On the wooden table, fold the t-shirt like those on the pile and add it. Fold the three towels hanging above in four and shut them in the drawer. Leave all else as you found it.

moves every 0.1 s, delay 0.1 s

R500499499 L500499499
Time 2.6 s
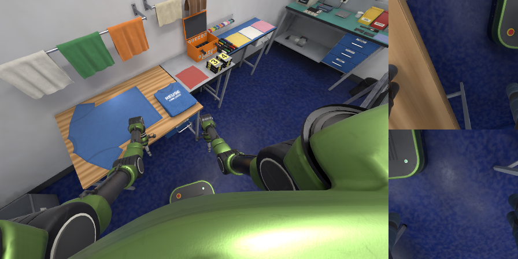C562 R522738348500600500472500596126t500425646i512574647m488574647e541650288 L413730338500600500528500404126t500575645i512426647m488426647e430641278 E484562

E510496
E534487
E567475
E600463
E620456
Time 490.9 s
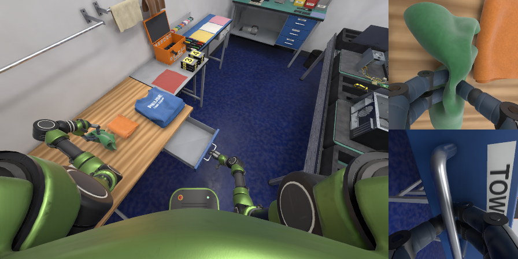C560 R530738337428531562477405520000t500495641i512495642m488497643e553654237 L351674342507599513553485583004t500510642i512488644m488488644e406642272 E500560

L530485508
L532488506
L534490503501500499500
L535492501
L535494500502500499500
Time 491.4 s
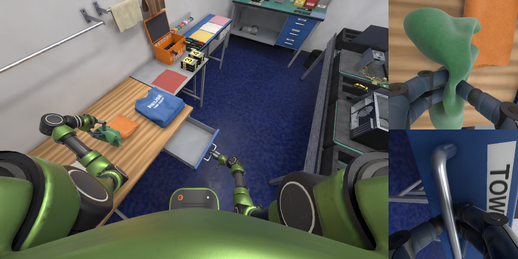C560 R530738337428531562477405520000t500495641i512495642m488497643e552654237 L362669345508599512554486583004t500510642i512488644m488488644e411645272 E500560

L536495499
L536495498
L536496497501500499500
L535496496
L535497496501500499500
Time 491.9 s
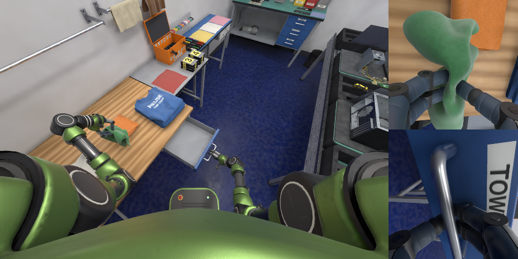C560 R530738337428531562477405520000t500495641i512495642m488497643e552654237 L376667345508599514554484583004t500510642i512488644m488488644e419648269 E500560

L535497495
L531498496
L525498497
L516499498
hold
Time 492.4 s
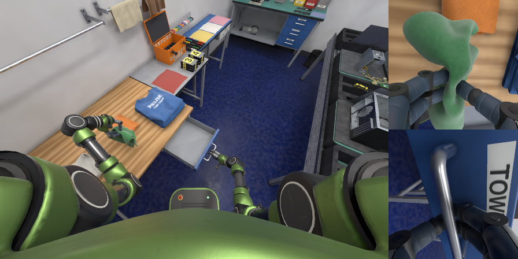C560 R529738337428531562477405520000t500495641i512495642m488497643e552654237 L387667344509599514554483583004t500510642i512488644m488488644e426651265 E500560

hold
hold
hold
hold
hold
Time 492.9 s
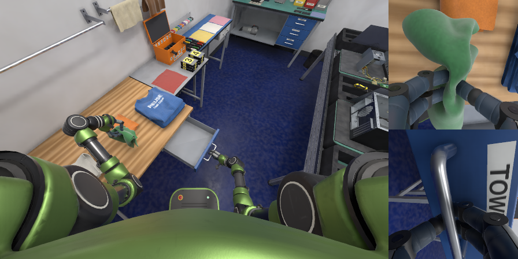C560 R530738337428531562477405520000t500495641i512495642m488497643e552654237 L388667344509599514554483583004t500510642i512488644m488488644e427651264 E500560

hold
hold
hold
hold
hold
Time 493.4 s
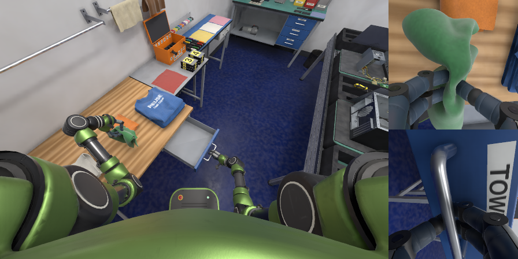C560 R530738337428531562477405520000t500495641i512495642m488497643e552654237 L388667344509599514554483583004t500510642i512488644m488488644e427651264 E500560

hold
hold
hold
hold
hold
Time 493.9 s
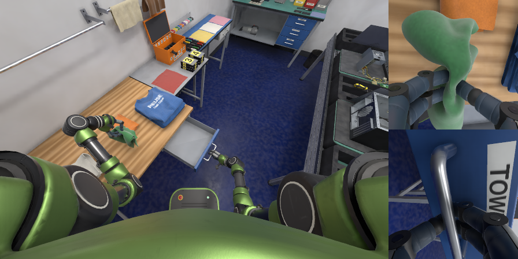C560 R530738337428531562477405520000t500495641i512495642m488497643e552654237 L388667344509599514554483583004t500510642i512488644m488488644e427651264 E500560

hold
hold
hold
hold
hold
